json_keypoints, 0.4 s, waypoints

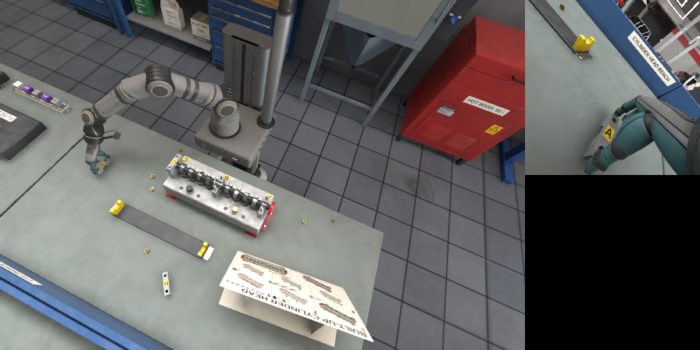R 466 -372 25, 0 0 -100, 100 5 0, 51, tips 13 -6 105, 13 79 106, 6 36 57. Base. Camera 719 383 990, -47 -11 -87, -41 91 10
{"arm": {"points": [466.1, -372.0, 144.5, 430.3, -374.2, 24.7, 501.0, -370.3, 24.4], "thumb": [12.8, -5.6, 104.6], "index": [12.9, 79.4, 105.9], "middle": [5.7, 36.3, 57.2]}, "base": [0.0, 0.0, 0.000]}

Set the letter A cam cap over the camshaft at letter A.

{"arm": {"points": [477.4, -302.8, 194.9, 449.2, -304.6, 75.0, 504.9, -301.6, 74.9], "thumb": [12.7, 4.5, 106.5], "index": [12.6, 69.5, 106.8], "middle": [5.7, 36.3, 53.7]}, "base": [0.1, 0.1, 0.000]}
